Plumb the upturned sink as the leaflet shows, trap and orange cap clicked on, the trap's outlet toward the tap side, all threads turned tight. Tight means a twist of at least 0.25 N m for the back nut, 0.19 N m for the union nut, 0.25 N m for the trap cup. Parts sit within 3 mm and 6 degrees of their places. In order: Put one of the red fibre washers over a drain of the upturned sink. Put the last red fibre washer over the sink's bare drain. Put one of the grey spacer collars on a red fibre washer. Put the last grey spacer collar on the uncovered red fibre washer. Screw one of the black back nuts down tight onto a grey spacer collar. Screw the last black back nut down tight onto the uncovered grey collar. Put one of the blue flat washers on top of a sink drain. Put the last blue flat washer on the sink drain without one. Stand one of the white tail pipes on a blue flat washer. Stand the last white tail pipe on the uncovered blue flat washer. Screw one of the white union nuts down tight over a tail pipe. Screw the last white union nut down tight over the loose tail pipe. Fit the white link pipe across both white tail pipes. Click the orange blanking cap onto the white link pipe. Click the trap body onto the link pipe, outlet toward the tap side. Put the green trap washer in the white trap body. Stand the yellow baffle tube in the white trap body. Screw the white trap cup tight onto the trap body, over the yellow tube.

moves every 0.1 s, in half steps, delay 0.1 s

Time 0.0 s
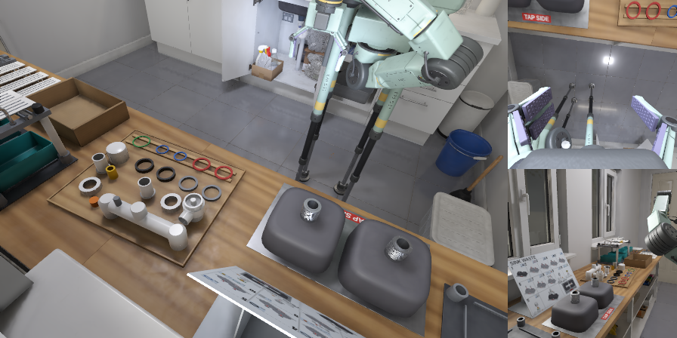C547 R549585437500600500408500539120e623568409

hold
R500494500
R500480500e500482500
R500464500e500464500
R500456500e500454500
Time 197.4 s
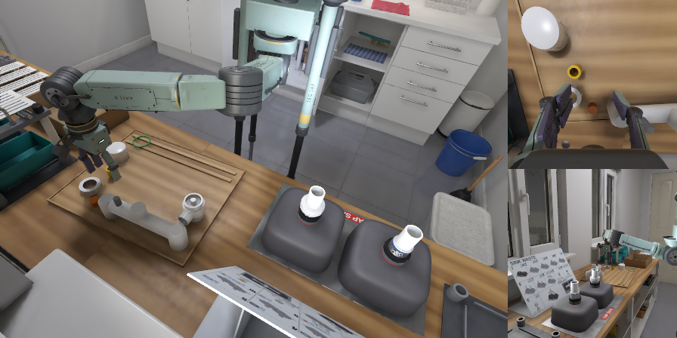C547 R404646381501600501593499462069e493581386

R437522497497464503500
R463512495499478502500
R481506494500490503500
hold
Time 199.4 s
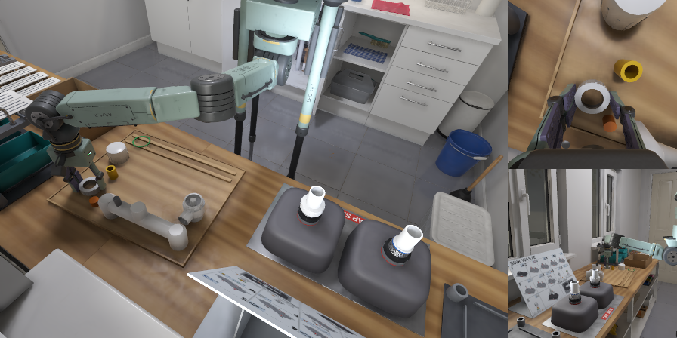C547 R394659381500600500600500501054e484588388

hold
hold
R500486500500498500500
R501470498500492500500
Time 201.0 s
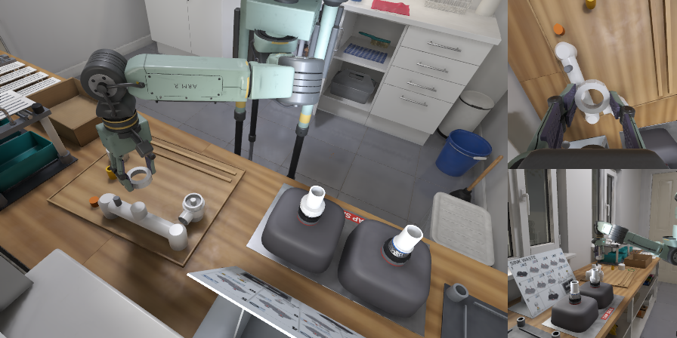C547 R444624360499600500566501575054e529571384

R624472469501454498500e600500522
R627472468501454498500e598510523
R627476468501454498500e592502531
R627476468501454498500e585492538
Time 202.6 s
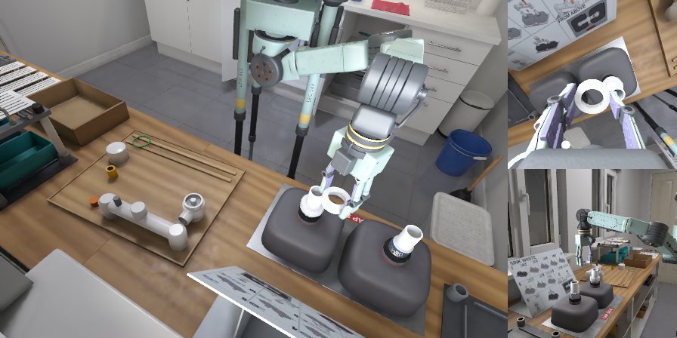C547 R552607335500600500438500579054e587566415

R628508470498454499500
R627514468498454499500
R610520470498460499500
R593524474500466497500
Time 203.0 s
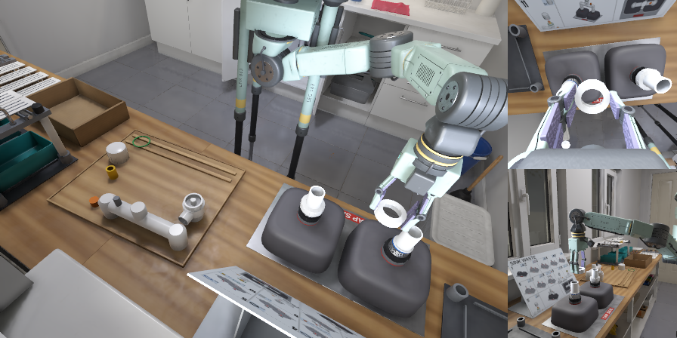C547 R579609329499600500415499553054e589568417

R561522481500476497500
R536516486498484499500
R514508493
R503504497
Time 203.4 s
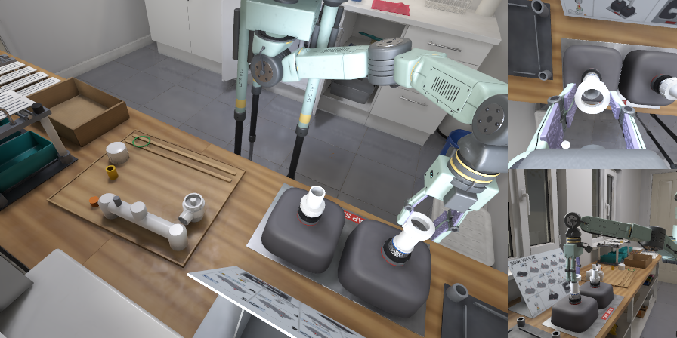C547 R591612325499600500408500539054e588571414

hold
hold
hold
R498510499
R498520499
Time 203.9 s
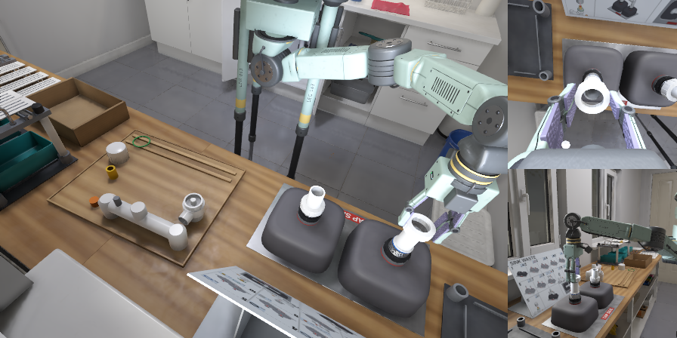C547 R591613325500600500408500539054e588571414

R500526500
R500524500
R500520500
R500516500
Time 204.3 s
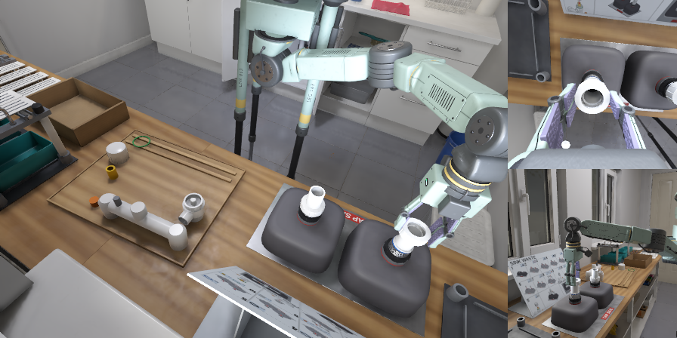C547 R591617325500600500408500539054e589573414

R500516500
R498518499
R498522499
R500522500
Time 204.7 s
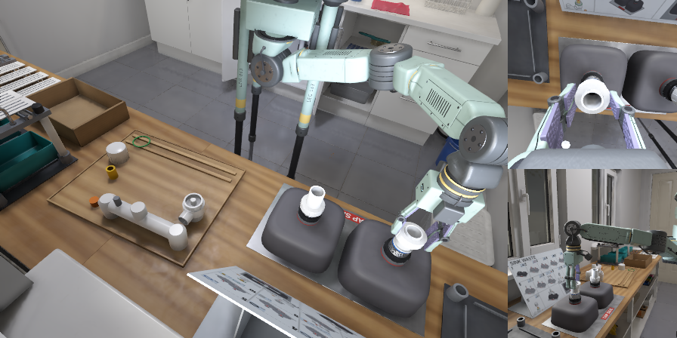C547 R591621325500600500408500539054e590575414

R500524500
R500524500
R500522500
R502514501
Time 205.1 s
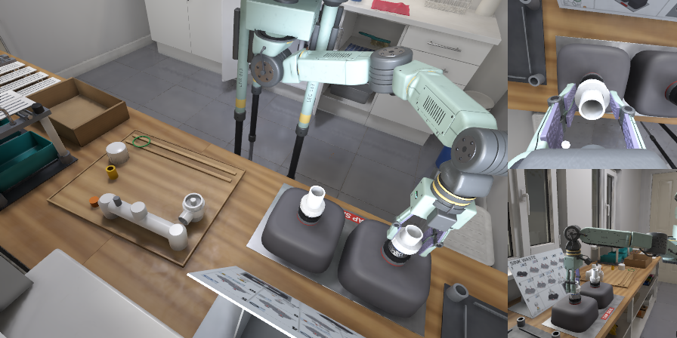C547 R591626325500600500408500539054e591577415

R502506501
R500504500
hold
hold
R500502500500548500500
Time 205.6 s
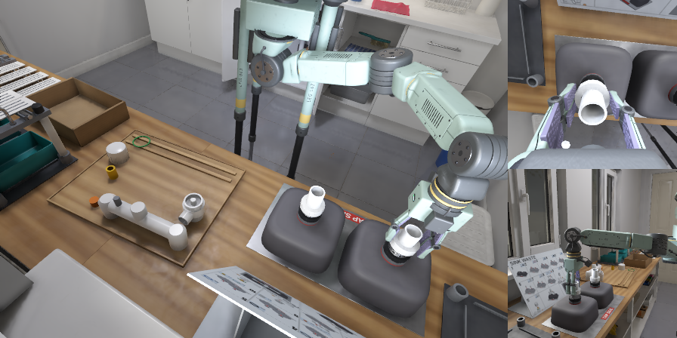C547 R591628325500600500408500539053e592578415

R500502500500596500500
R500502500500618500500
R500502500500620500500
R500502500500620500500
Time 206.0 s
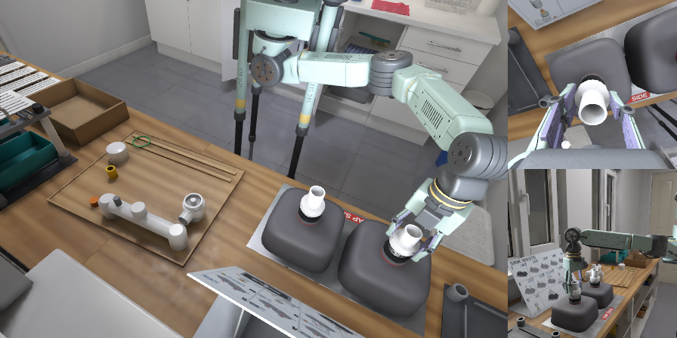C547 R591628325500600500442500581053e592579415

R500502500500618500500
R501502498500616500500
R501502498500620500500
R501502498498618499500
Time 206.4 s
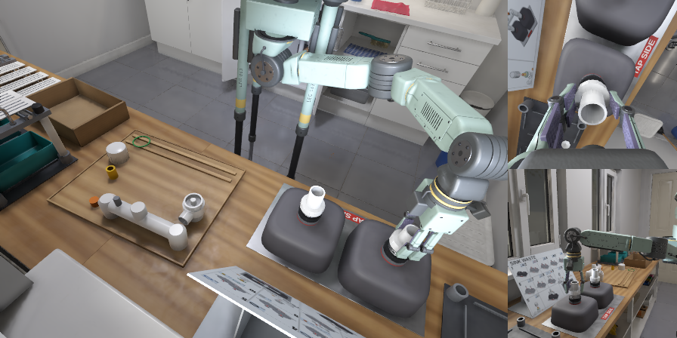C547 R591628325500600500526500597053e593581414

R501502498498616499500
R501502498500618500500
R500502497500618500500
R500502497500620500500
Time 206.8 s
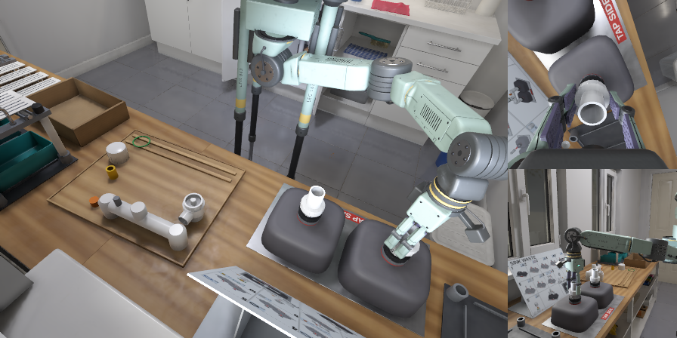C547 R591628325500600500590500543053e593583414

R500502497500618500500
R500502497500618500500
R500502497499620502500
R500502497499620502500
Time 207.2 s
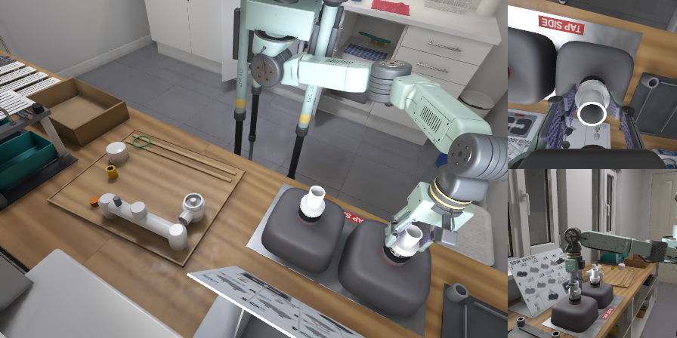C547 R591628325500600500586500449053e593585414

R500502497500620500500
R497502497500620500500
R497502497499618502500
R498500499499618502500
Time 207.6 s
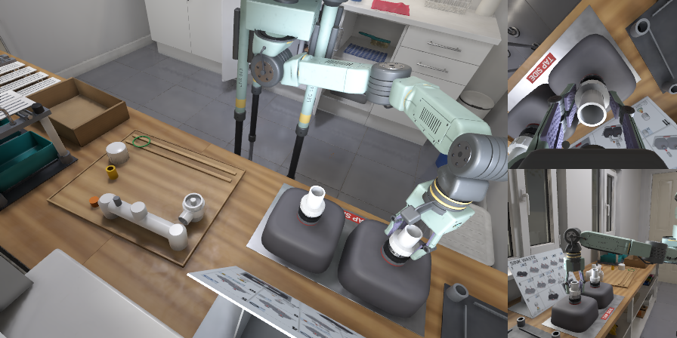C547 R591628325500600500516500401053e593586414

R498500499500620500500
R498500499500618500500
R498500499500618500500
R497500500500618500500
